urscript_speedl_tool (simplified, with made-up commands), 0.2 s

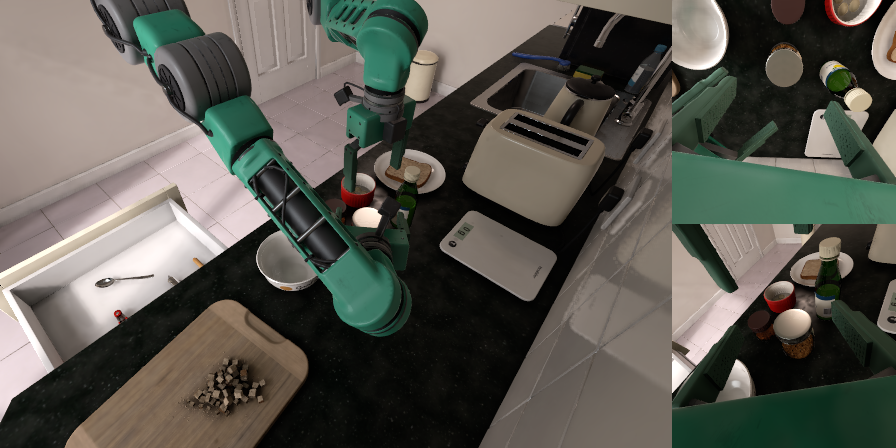R 74 472 454, 8 36 93, 100 0 -9, 104. L 82 418 521, 0 100 0, 80 0 60, 104. Base. Camera 784, 2 73 68, 100 -2 0

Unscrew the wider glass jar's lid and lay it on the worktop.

right: speedl(in_tool([-0.118, -0.004, 0.041, 0.01, 0.00, 0.01]), a=5)
right: rq_move(0)
left: speedl(in_tool([0.006, 0.001, 0.121, 0.00, 0.00, 0.00]), a=5)
left: rq_move(0)
set_base([0.000, 0.000, 0.00])
